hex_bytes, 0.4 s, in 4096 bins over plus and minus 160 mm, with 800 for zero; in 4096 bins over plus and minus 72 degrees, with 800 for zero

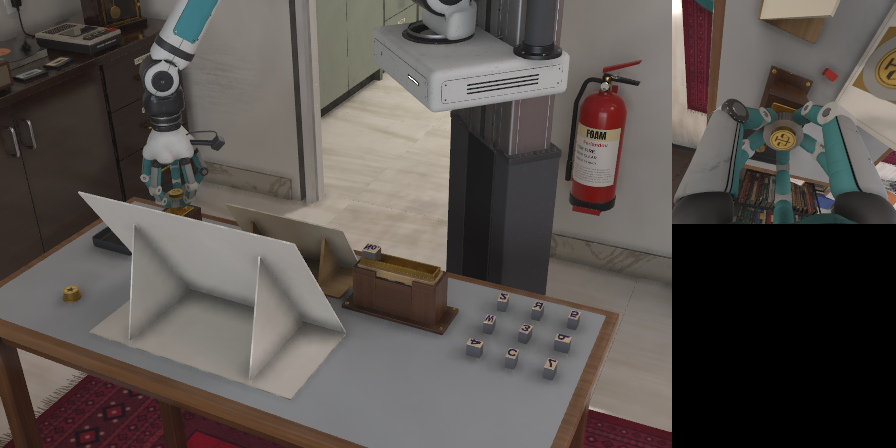R -346 748 1490, -1 100 0, -88 -1 -47, 40, tips 0 -29 145, 27 -7 145, 14 24 145, -18 21 146, -27 -12 145. Base. Camera 880, -2 48 88, 100 3 0

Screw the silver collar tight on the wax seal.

8038017FF7FF7FF9A7D818008008008007EF80180F7F480080D7FF8007F582F7FF800800800
